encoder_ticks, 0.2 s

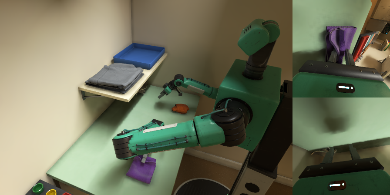R joints 13 35 -16 109 30 -72 16, 621 -311 113, 61 11 -79, -17 99 1, 50. L joints 68 27 -113 104 63 -115 98, 424 245 46, -7 77 -64, -14 62 77, 26. Torso joints 730. Base. Camera 63 836 953, 43 -71 -56, -85 -53 2
2200,2447,1862,3293,2384,1230,2229,50,2821,2357,763,3231,2761,737,3162,26,730,0,0,2048

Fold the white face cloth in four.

2201,2447,1862,3293,2384,1229,2229,50,2843,2342,745,3232,2785,757,3176,26,729,0,0,2048
